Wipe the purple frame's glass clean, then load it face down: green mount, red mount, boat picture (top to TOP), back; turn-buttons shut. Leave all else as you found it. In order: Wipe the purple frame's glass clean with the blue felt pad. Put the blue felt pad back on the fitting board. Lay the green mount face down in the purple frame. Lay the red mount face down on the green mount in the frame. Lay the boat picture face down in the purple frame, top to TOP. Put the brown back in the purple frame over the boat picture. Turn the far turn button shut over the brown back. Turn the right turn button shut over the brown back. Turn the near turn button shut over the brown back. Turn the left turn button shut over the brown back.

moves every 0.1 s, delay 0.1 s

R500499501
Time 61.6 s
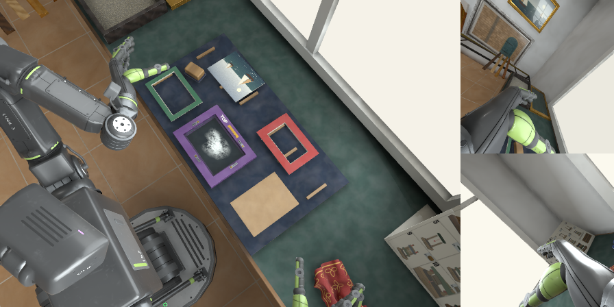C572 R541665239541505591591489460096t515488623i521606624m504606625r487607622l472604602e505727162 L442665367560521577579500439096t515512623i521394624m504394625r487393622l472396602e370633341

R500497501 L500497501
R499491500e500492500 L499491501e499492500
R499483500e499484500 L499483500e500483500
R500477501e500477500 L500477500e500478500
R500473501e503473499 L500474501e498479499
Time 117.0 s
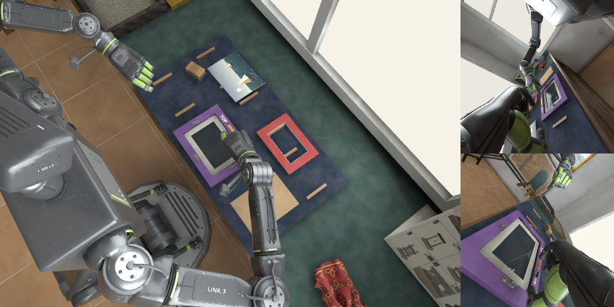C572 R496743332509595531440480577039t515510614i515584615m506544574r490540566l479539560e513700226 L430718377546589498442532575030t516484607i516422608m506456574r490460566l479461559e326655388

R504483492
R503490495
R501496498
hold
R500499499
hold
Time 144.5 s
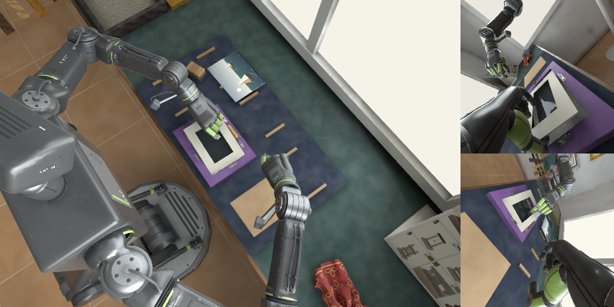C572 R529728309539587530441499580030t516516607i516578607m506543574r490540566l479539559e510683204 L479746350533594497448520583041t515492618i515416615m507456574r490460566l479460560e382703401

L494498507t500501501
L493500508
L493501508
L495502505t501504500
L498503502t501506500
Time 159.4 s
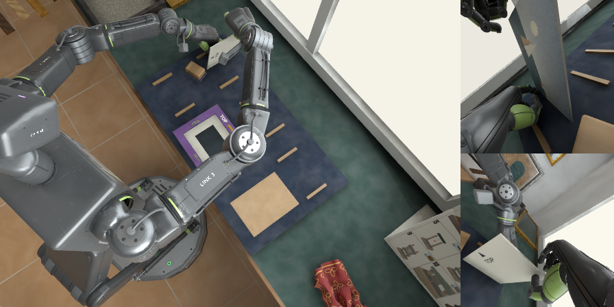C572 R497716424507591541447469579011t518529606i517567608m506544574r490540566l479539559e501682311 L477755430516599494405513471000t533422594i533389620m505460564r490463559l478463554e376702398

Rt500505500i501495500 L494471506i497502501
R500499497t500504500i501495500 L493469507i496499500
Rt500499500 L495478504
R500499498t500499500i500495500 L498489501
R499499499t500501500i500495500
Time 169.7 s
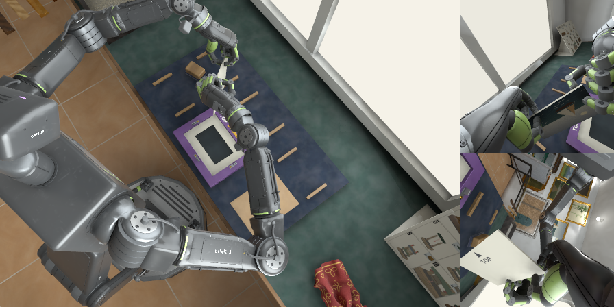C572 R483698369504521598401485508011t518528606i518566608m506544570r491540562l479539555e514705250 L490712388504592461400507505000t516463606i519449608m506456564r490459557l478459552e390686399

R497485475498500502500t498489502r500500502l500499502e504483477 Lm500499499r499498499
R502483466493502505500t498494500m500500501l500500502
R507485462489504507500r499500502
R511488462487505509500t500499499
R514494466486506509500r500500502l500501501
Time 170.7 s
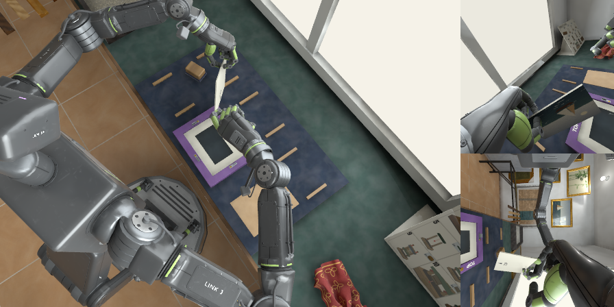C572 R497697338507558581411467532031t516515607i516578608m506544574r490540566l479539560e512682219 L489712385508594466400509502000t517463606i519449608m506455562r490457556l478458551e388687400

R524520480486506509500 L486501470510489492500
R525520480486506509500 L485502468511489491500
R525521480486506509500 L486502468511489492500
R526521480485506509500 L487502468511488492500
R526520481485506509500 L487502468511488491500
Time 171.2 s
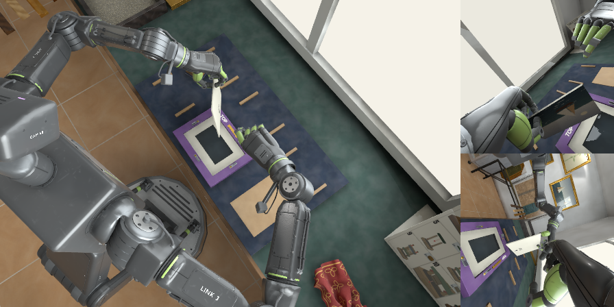C572 R511709326503578562422463551031t516515607i516578608m506544574r490540566l479539560e510677214 L483713369528595489405526485000t517463606i519449608m506455562r490457556l478458551e377689402

R525520481486506510500 L487501468511488491500
R525520481486505509500 L487501469511488491500
R525521480486505509500 L488501469511488491500
R525520481486506509500 L488502470511489492500
R524519482486506509500e505507510 L489504471511489492500
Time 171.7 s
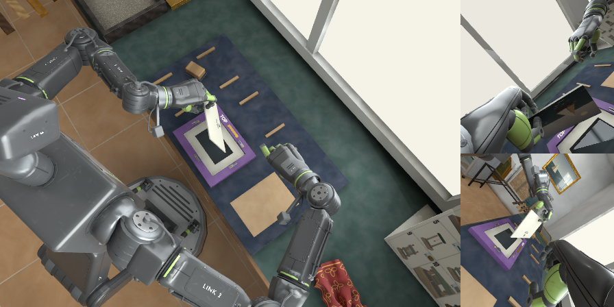C572 R526722314493592539435466568031t516515607i516578608m506544574r490540566l479539560e511679216 L477714353543589515416546472000t517463606i519449608m506455562r490457556l478458551e384699397

R521517484487505508500 L490508476510490493500
R517514487490504505500 L493516486506494496500e514512486
R511509491493503503500 L497518495
R503503497497501502500 L498510499
R499500499
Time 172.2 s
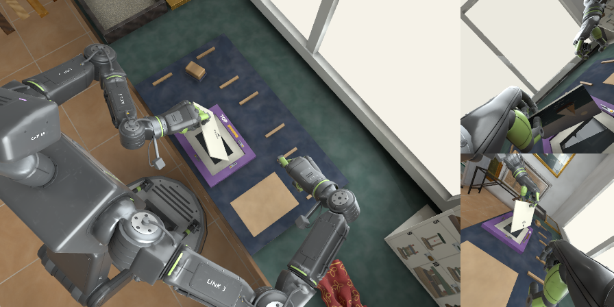C572 R535730307484596523445472578031t516515607i516578608m506544574r490540566l479539560e513683221 L474721344548582530423556468000t517463606i519449608m506455562r490457556l478458551e393707389

hold
hold
R499498500
hold
R499497501 L499499501
hold
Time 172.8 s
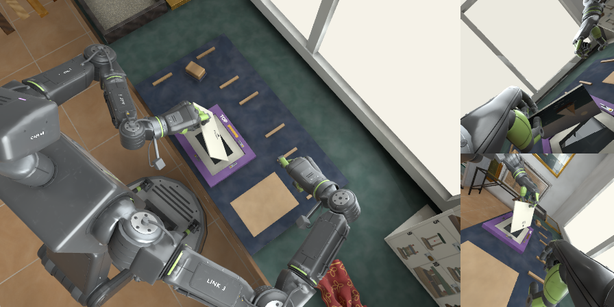C572 R535730307484596523444472578031t516515607i516578608m506544574r490540566l479539560e513683221 L474721344548583530423556468000t517463606i519449608m506455562r490457556l478458551e393708389

R499498500
L499499500t505483490l500500499
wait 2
L498501499498500499500
L497504498496500498500
L497506499497500498500
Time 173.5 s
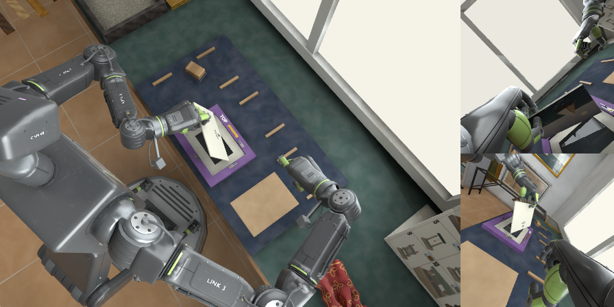C572 R535730307484596523444472578031t516515607i516578608m506544574r490540566l479539560e513683222 L474721344548583529424556468000t517463606i519449608m506455562r490457556l478458551e393708389

L498506500
L499506500499500499500
L500507500
L502505500501496499500
L504502500502491497500
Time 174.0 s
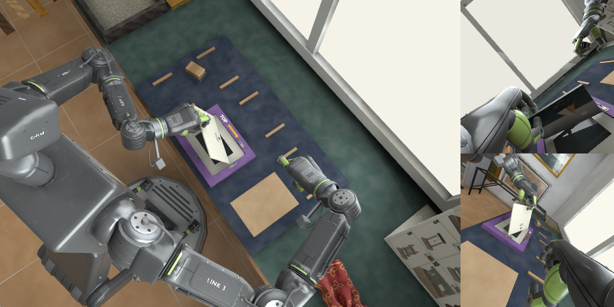C572 R535730307484596523444472578031t516515607i516578608m506544574r490540566l479539560e513683222 L474725344550583526425556466000t517463606i519449608m506455562r490457556l478458550e390711388

L506501499502488496500
L507501499502488495500e519507483
L506501499502489495500
L506501499502490496500e513511481
L504502499502492497500e508513481
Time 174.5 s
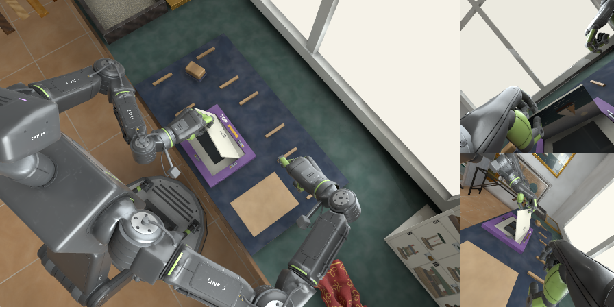C572 R535730307484596523444472578031t516515607i516578608m506544574r490540566l479539560e513684222 L478727344549578539437563454000t517463606i519449608m506455562r490457556l478458550e398715380

L503502499502494498500e504512485
L502502500501497499500
L501502501t505486492i503513490e498508494
L500503501498500502500t502494497i501506496e496507496
L499504500496501504500t500501500i500499500
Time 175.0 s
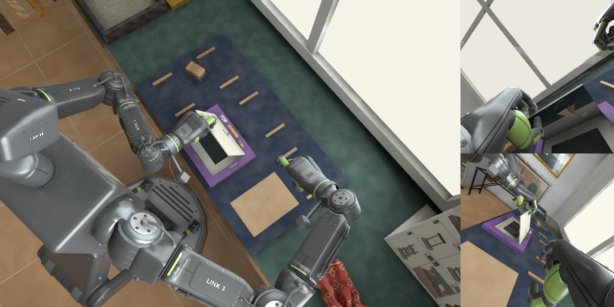C572 R535730307484596523444472578031t516515607i516578608m506544574r490540566l479539560e513684222 L479727344548575545444566450000t517463606i519449608m506455562r490457556l478458550e400721374

L498505499495502505500t500503500i500497500
L496505498495503506500t500501501i500499501
L494505497495503506500t500503500i500498500
L492506496495502506500t500504500i499495500m500500501
L492508496495502506500t500512501i498485500m500501505r500501502l500501501
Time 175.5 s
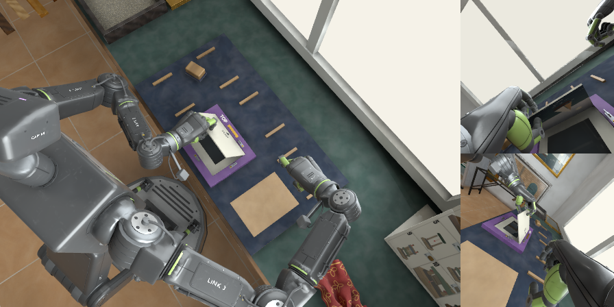C572 R535730307484596523444472578031t516515607i516578608m506544574r490540566l479539560e513683222 L478731343540584536435554446000t517466606i519446608m506455562r490457556l478458550e397723373

L492510496495502506500t500506501i499493500m500501506r500502506l501502505
L493511496495502506500t500510500i499489500m500500506r500502504l501501504
R499499500 L495511497495502505500t500505500i499495500m500500506r500503504l501501506
L496512497495502505500t499508500i499491499m500501505r500502504
L496512498495502506500t499504500i499495500m500501504l501501504e498501501
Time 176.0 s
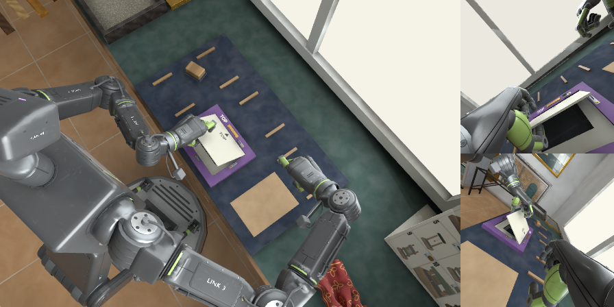C572 R535730307484596523444472578031t516515607i516578608m506544574r490540566l479539560e513683222 L475736341533591527428542444020t517478607i517432608m506456570r490460561l478460556e395725373

L497512499495502506500t499507503i499493500l500500502
L498511500495502506500r500499502
L499511500495502506500t499507507i499494503
L500510501495502505500i499495504
L501507501496502504500t500506508i499494506
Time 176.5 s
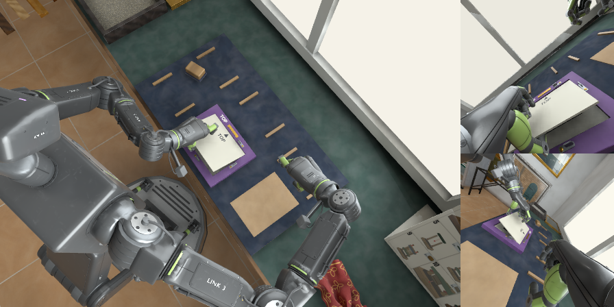C572 R535730307484596523444472578031t516515607i516578608m506544574r490540566l479539560e513684222 L474744340523596517422528444033t515488611i516422609m506457574r490460565l478461559e393726373

L501504501497502504500
hold
L498498499499500501500t498499501
L495498497t497498501
L492499496t498498500
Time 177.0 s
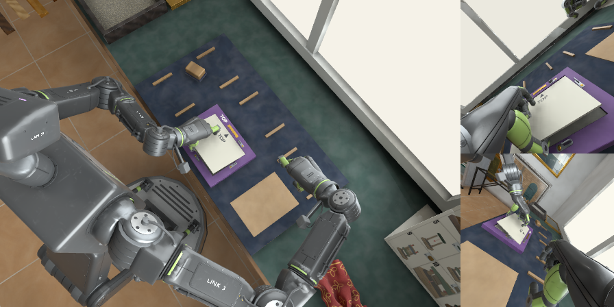C572 R535730307484596523444472578031t516515607i516578608m506544574r490540566l479539560e513684222 L474746340517598512419521445043t515494619i515416615m506457574r490460566l478461560e392726373

L491500495t501500500
L490501494
L492502495t502504500
L496503497t501507500
L499503500t501509500
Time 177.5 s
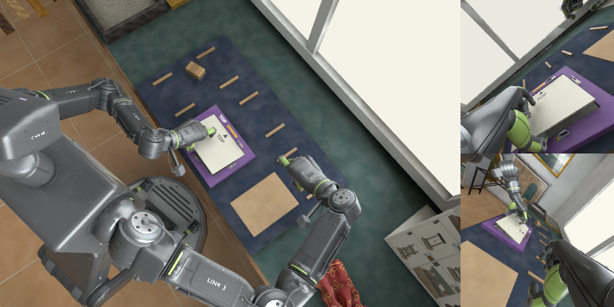C572 R535730307484596523444472578031t516515607i516578608m506544574r490540566l479539560e513684222 L471746338517598512419521444036t514487619i515416615m506457574r490460566l478461560e391728373

L501503501t501510500
L502503502t501510500
L502502502t501509500
L500499501
L497494499t501506499e504496502
